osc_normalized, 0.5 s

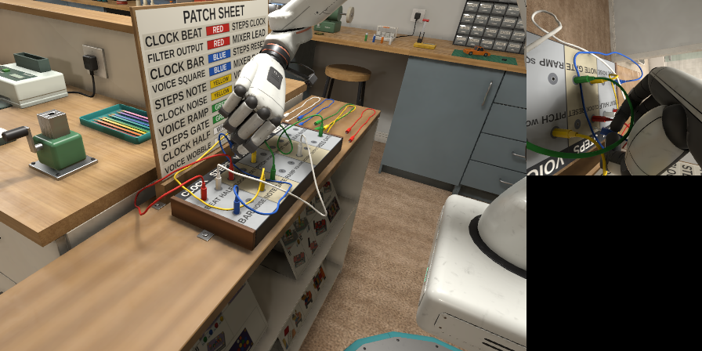R 598 40 93, 47 38 -80, -65 76 -1, 0, tips 25 53 155, 26 77 157, 9 64 89, -14 61 80, -31 59 72. Base. Camera 234 579 421, 40 -76 -51, -87 -50 6

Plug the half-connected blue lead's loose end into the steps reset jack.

[-0.003, -0.003, -0.054, 0.005, 0.017, -0.006, 1.00, 0.000, 0.000, 0.000, 0.002, -0.003, -0.006, 0.000, 0.000, 0.000, 0.000, 0.000, 0.000, 0.000, 0.000, 0.000, 0.000, 0.000, 0.000]
